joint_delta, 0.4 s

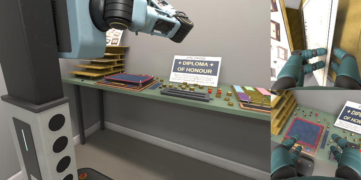R joints 78 35 -44 110 -116 102 -51, 533 -115 1177, 58 21 -79, 34 -94 0, 79, tips 18 -48 131, 19 48 131, -19 48 131, -19 -48 131. L joints 38 45 -1 69 64 -54 -28, 684 493 1032, 87 -13 -47, -47 7 -88, 6, tips 19 37 131, 19 14 109, -19 14 109, -19 37 131. Torso joints 700. Base. Camera -350 -513 1074, 85 44 -29, 46 -89 2

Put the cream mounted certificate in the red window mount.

R500500500500500500500501t500500500i500500500m500500501r500500500 L500500500500500500500494t500481500i500500501m500500500r500484500 B500500500
